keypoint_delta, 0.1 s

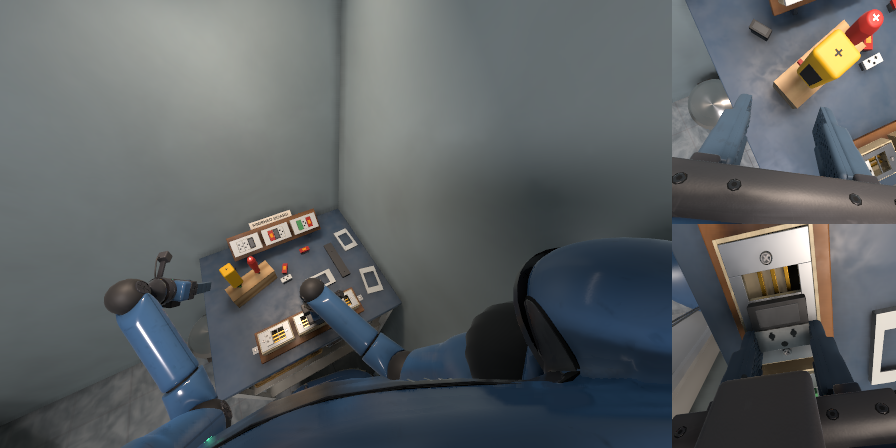R -72 867 268, -1 100 1, -44 -1 90, 46. L -440 673 296, 6 87 49, 99 0 -11, 58. Base. Camera 932, 0 78 63, 100 0 0

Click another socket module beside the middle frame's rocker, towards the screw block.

R501500500505501490495500511 L500500500 B500500500
